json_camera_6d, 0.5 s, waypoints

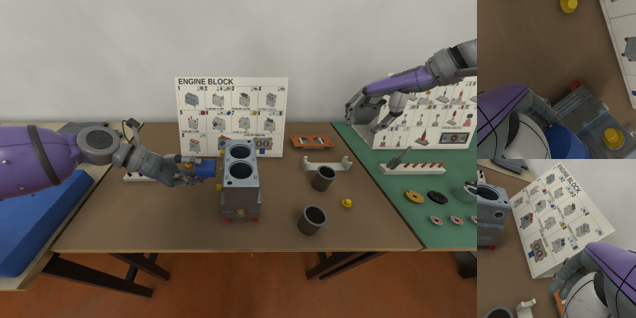R 317 -89 404, 0 71 70, -71 -50 50, 38, tips 15 20 124, 24 73 125, 6 74 125, -10 40 66. L -102 26 434, 100 -2 2, 0 -64 -76, 41, tips 15 -18 124, 24 -75 126, 6 -74 125, -10 -43 56. Base. Head 0 45. Camera 1265, 0 -71 -71
{"right": {"position": [0.317, -0.089, 0.404], "rotation": [-0.708, 0.499, -0.499, -0.706, -0.497, 0.504], "gripper": 0.038, "thumb": [0.015, 0.020, 0.124], "index": [0.024, 0.073, 0.125], "middle": [0.006, 0.074, 0.125], "ring": [-0.010, 0.040, 0.066]}, "left": {"position": [-0.102, 0.026, 0.434], "rotation": [-0.023, -0.764, 0.645, 0.002, -0.645, -0.764], "gripper": 0.041, "thumb": [0.015, -0.018, 0.124], "index": [0.024, -0.075, 0.126], "middle": [0.006, -0.074, 0.125], "ring": [-0.010, -0.043, 0.056]}, "base": [0.000, 0.000, 0.000], "head": [0.000, 0.785]}

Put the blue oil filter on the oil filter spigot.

{"right": {"position": [0.317, -0.088, 0.404], "rotation": [-0.708, 0.499, -0.500, -0.706, -0.497, 0.504], "gripper": 0.039, "thumb": [0.015, 0.020, 0.124], "index": [0.024, 0.072, 0.125], "middle": [0.006, 0.073, 0.125], "ring": [-0.010, 0.040, 0.066]}, "left": {"position": [-0.086, 0.028, 0.435], "rotation": [-0.022, -0.765, 0.644, 0.017, -0.644, -0.765], "gripper": 0.026, "thumb": [0.018, -0.047, 0.116], "index": [0.022, -0.059, 0.122], "middle": [0.006, -0.060, 0.121], "ring": [-0.010, -0.043, 0.056]}, "base": [0.000, 0.000, 0.000], "head": [0.000, 0.783]}
